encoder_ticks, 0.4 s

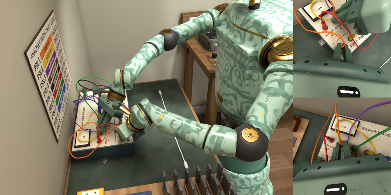R joints 91 -14 -102 35 91 -50 41, 679 120 86, 54 31 -79, 50 -86 1, 10. L joints 69 45 -66 91 97 -65 4, 597 174 85, 37 -49 -79, -79 -61 0, 10. Torso joints 326. Base. Camera 576 848 699, -9 -82 -56, -99 15 -6
3081,1891,882,2451,3079,1475,2519,10,2838,2562,1293,3080,3153,1303,2094,10,326,0,0,2048

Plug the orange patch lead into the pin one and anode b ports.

3080,1889,885,2445,3082,1473,2513,25,2839,2561,1293,3078,3156,1301,2094,25,327,0,0,2048
